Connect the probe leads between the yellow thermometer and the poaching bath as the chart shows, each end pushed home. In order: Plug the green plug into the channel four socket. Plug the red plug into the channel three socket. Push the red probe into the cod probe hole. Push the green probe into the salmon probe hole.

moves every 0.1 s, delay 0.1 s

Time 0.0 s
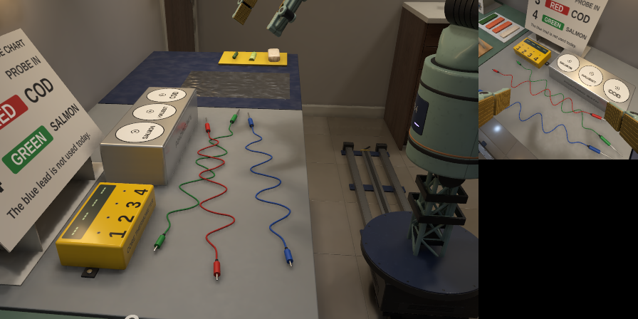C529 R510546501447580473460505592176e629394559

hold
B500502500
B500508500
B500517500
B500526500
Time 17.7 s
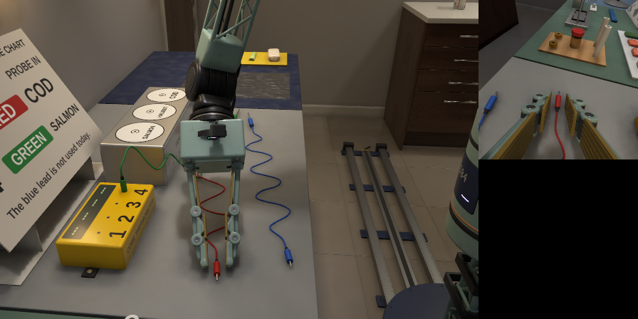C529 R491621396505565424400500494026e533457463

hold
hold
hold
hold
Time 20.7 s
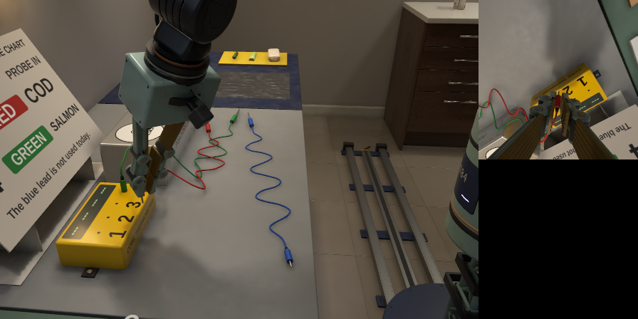C529 R457595414465590524427490433010e561434425

R483501508517496508500
R482504509515497508500
R480507509513498507500
R483511508509499505500
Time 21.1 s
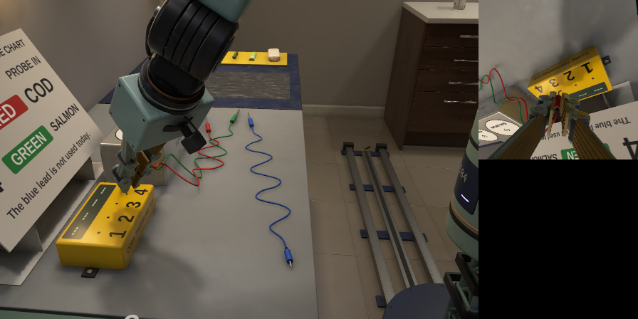C529 R448596418455578542431499428010e557441417

R488515505
R495512503
R499506501
hold
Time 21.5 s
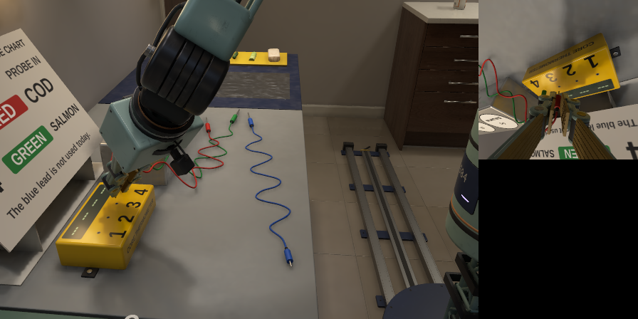C529 R445600420453576545431500428010e554446415

R500501500
hold
hold
hold
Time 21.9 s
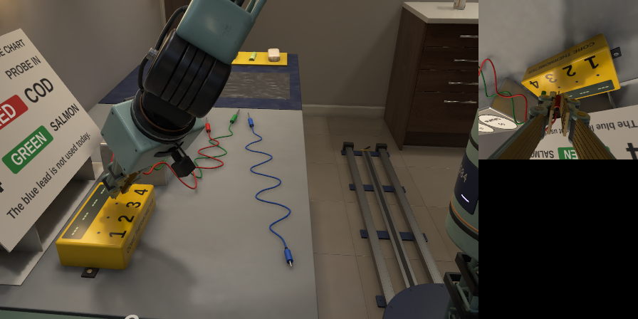C529 R445600420452576545431500428010e554446416

R500503501
R500505501
R500506500
R500505500
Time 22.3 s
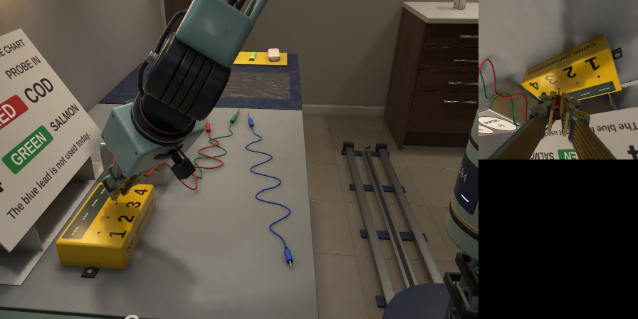C529 R445602420452576545431500428010e553447415

R500505500
R500505500
R500505500
R500506500
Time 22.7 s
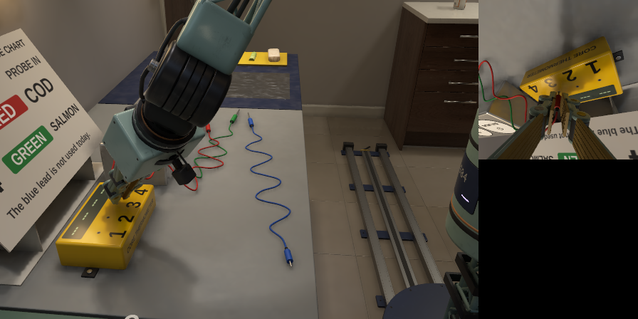C529 R445604420452575545431500427010e552448415

R500507500
R500507500
R500507500
R500509500
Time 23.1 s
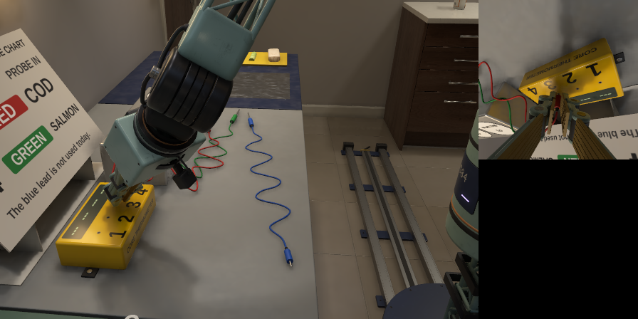C529 R445605420452575545431499428010e551449414

R500510500
R500511500
hold
hold
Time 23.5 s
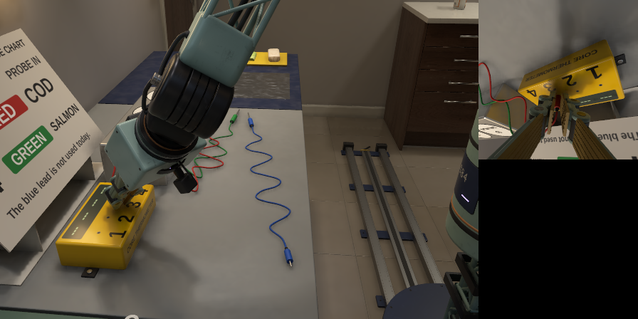C529 R445607420451574546431499428010e551450413

R499504501
R499500501499500498520
hold
R500500500
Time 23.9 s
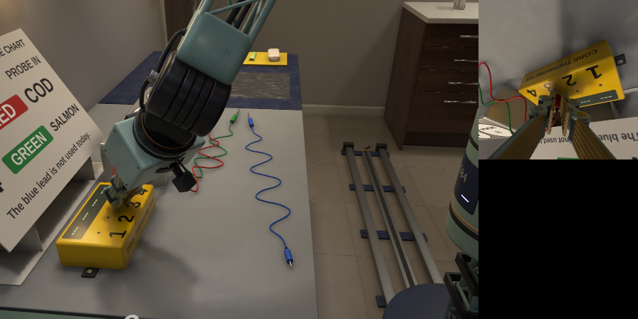C529 R445606420453576545431500428017e551450414

hold
hold
hold
hold
hold
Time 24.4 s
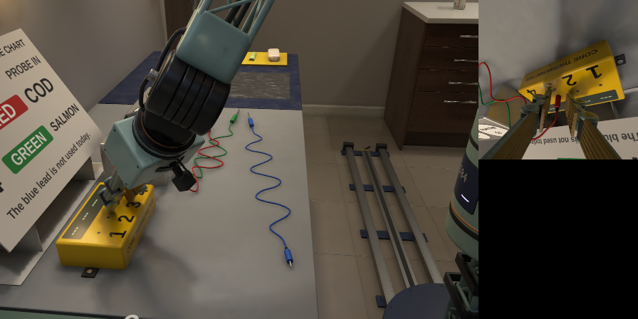C529 R445607420453576545431500428030e551450414

R508488497500500500495
R516476495500499500500
R524466503502496498500
R526467516505493494500
R523472525507490491500
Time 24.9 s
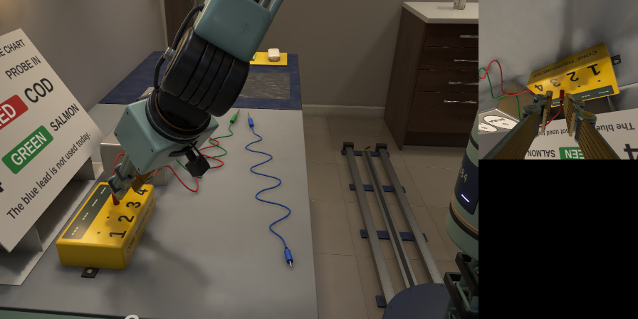C529 R454594422451575544436504423025e561438417

R518479527508488490500
R513488527509487489500
R511490527509487489500
R510492527509488490500
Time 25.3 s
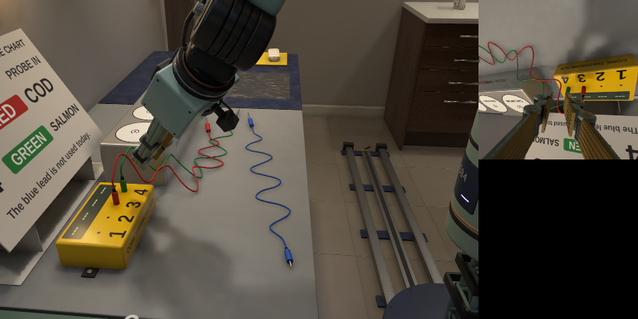C529 R460588432453576544453520414025e566429426

R510493527509488490500
R510494527509487490500
R510494528509487490500
R509494528509487490500
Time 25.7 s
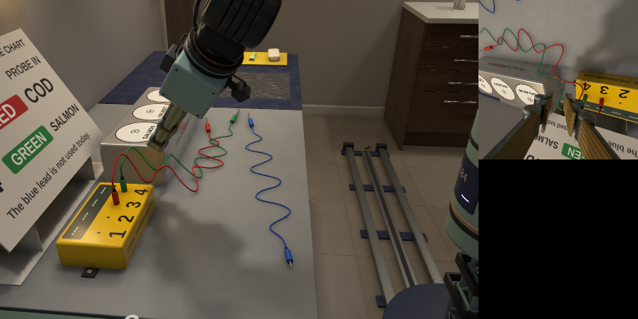C529 R465585444455577544475537410025e569424433

R509496528509488489500
R509497528509488490500
R509497528510488490500
R509497527510488490500
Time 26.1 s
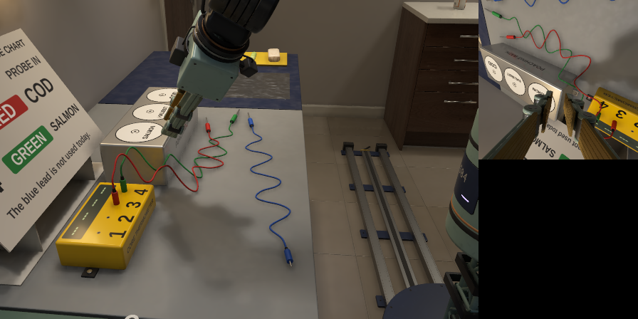C529 R469583456457578546500551414025e571421440

R508499527511489490500
R509499528511489490500
R508499527511489489500
R508499528511490489500
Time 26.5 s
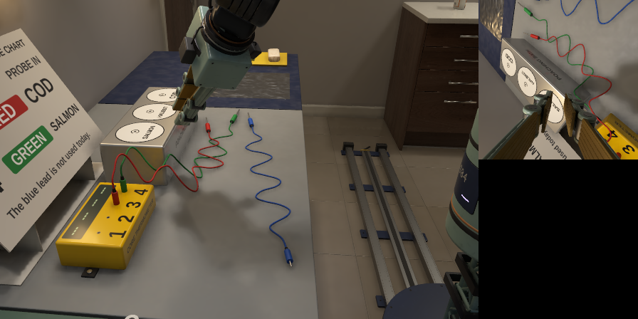C529 R472582468460577550524561425025e570420445

R508500527510490489500
R508501528510490488500
R508501528511490488500
R508502527510490488500
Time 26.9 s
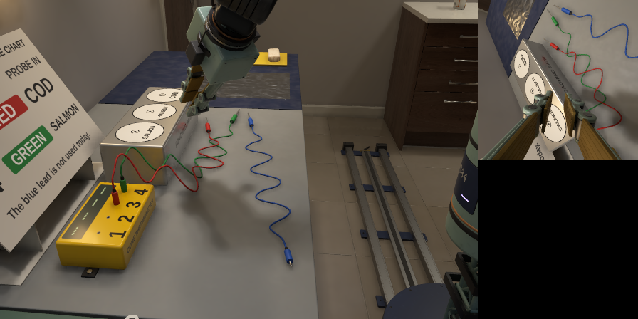C529 R476582480465576555547565440025e569420449

R509503527510491488500
R508504528510491487500
R507505527510490487500
R507505528509491487500
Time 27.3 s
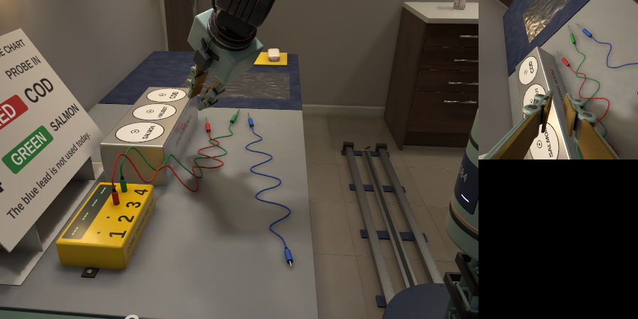C529 R479583492470574560567561458025e566421453

R507506527509491487500
R506507526509491486500
R506507526508491486500
R505509525508491486500
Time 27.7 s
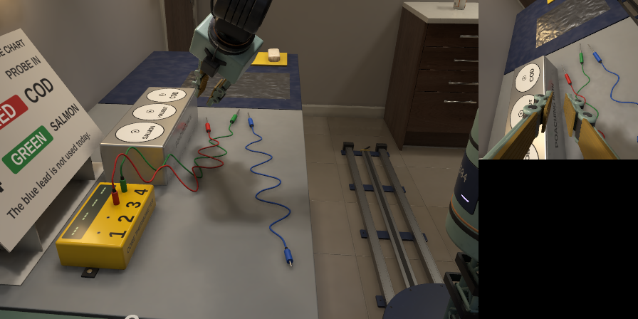C529 R482586504476572565584550477025e562424458

R505511526508491486500
R503513525507492485500
R503514524507492485500
R501516523507491485500
